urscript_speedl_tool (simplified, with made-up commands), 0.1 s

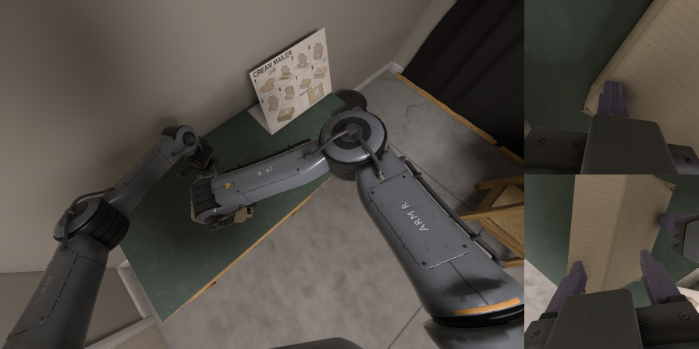R -134 696 170, -14 94 32, -37 -34 86, 70. L -200 789 316, -3 100 5, 39 6 -92, 0. Base. Head -8 68. Camera 885, 0 93 38, 100 0 0

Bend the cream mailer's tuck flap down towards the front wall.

right: speedl(in_tool([0.000, 0.000, 0.000, 0.00, 0.00, 0.00]), a=5)
right: rq_move(64)
left: speedl(in_tool([0.020, 0.050, 0.055, 0.00, 0.00, 0.00]), a=5)
left: rq_move(255)
set_base([-0.002, 0.003, 0.01])
set_head([0.00, 0.00])
